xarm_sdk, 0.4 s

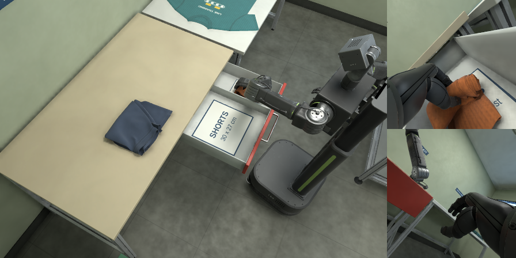R 167 -224 765, 82 -1 -58, 58 -1 82, 34, tips 13 16 105, 18 63 105, 3 63 105, -10 63 102, -23 65 92. L 560 -4 716, 30 7 -95, -92 -22 -31, 12, tips 11 -17 105, 17 -42 105, 4 -41 107, -11 -41 103, -23 -59 91. Base. Camera 48 1128 2158, 31 -42 -86, -75 -66 5
right.set_servo_cartesian([167.1, -224.4, 765.4, 125.3, -0.4, 89.3])
right.set_gripper_position(359)
right.move_thumb(12.9, 16.0, 104.7)
right.move_index(17.6, 62.6, 105.2)
right.move_middle(3.3, 62.7, 105.0)
right.move_ring(-10.4, 62.6, 102.3)
right.move_little(-23.2, 64.8, 91.9)
left.set_servo_cartesian([560.2, -3.6, 716.0, -161.9, -0.2, -76.5])
left.set_gripper_position(123)
left.move_thumb(10.8, -17.3, 104.9)
left.move_index(17.1, -41.9, 105.4)
left.move_middle(3.9, -41.3, 106.9)
left.move_ring(-10.8, -41.1, 103.1)
left.move_little(-22.7, -59.3, 91.5)
base.move(0.0, 0.0, 0.0)

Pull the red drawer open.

right.set_servo_cartesian([167.2, -224.1, 765.5, 125.3, -0.3, 89.3])
right.set_gripper_position(354)
right.move_thumb(13.0, 16.1, 104.7)
right.move_index(17.6, 62.7, 105.2)
right.move_ring(-10.4, 62.5, 102.6)
right.move_little(-23.3, 64.9, 91.9)
left.set_servo_cartesian([557.4, -4.3, 714.4, -159.9, -0.1, -76.5])
left.set_gripper_position(0)
left.move_thumb(13.8, -36.6, 100.9)
left.move_index(16.1, -30.9, 100.4)
left.move_middle(4.1, -34.1, 103.2)
left.move_ring(-10.1, -39.1, 101.9)
left.move_little(-22.6, -59.3, 91.5)
base.move(0.0, -0.2, 0.0)
